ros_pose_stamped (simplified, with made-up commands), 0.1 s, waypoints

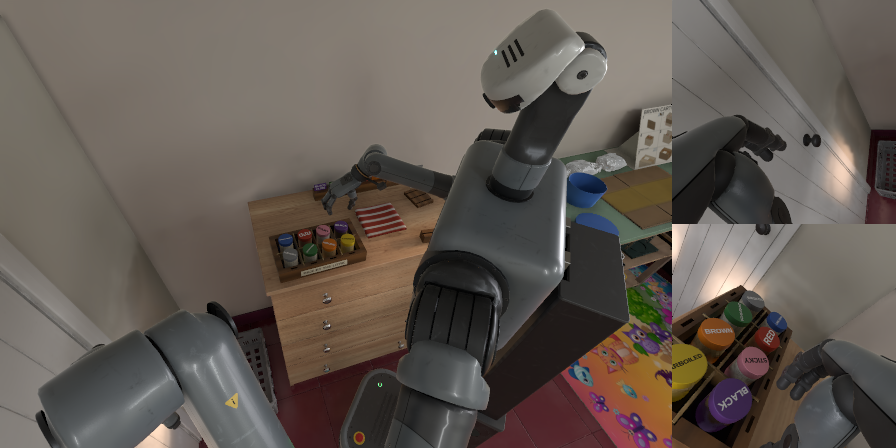R 470 -304 119, 9 -4 -100, 73 68 4, 57, tips 17 10 124, 27 84 125, 6 84 125, -13 40 67. L 397 457 457, 0 0 -100, -100 0 0, 96, tips 17 13 122, 29 -106 123, 6 -107 125, -18 -107 121. Base. Camera 116 473 920, 30 -63 -72, -89 -45 2
right_pose: {position: {x: 0.4695, y: -0.3044, z: 0.1194}, orientation: {x: 0.399, y: 0.916, z: 0.001, w: 0.047}}
right_gripper: {position: 0.0572}
right_thumb: {thumb_x: 0.0167, thumb_y: 0.0099, thumb_z: 0.1237}
right_index: {index_x: 0.0269, index_y: 0.0838, index_z: 0.1250}
right_middle: {middle_x: 0.0056, middle_y: 0.0835, middle_z: 0.1249}
right_ring: {ring_x: -0.0131, ring_y: 0.0399, ring_z: 0.0666}
left_pose: {position: {x: 0.3975, y: 0.4571, z: 0.4569}, orientation: {x: 0.707, y: -0.707, z: 0.000, w: 0.000}}
left_gripper: {position: 0.0960}
left_thumb: {thumb_x: 0.0168, thumb_y: 0.0126, thumb_z: 0.1220}
left_index: {index_x: 0.0291, index_y: -0.1060, index_z: 0.1235}
left_middle: {middle_x: 0.0056, middle_y: -0.1069, middle_z: 0.1246}
left_ring: {ring_x: -0.0180, ring_y: -0.1070, ring_z: 0.1210}
base: {forward: 0.0000, left: 0.0000, turn_left: 0.000}

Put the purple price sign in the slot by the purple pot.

right_pose: {position: {x: 0.4907, y: -0.3277, z: 0.1192}, orientation: {x: 0.505, y: 0.862, z: -0.001, w: 0.045}}
right_gripper: {position: 0.0574}
right_thumb: {thumb_x: 0.0166, thumb_y: 0.0101, thumb_z: 0.1237}
right_index: {index_x: 0.0270, index_y: 0.0841, index_z: 0.1249}
right_middle: {middle_x: 0.0056, middle_y: 0.0836, middle_z: 0.1248}
right_ring: {ring_x: -0.0132, ring_y: 0.0399, ring_z: 0.0666}
left_pose: {position: {x: 0.3975, y: 0.4575, z: 0.4569}, orientation: {x: 0.707, y: -0.707, z: 0.000, w: 0.000}}
base: {forward: 0.0000, left: 0.0000, turn_left: 0.001}
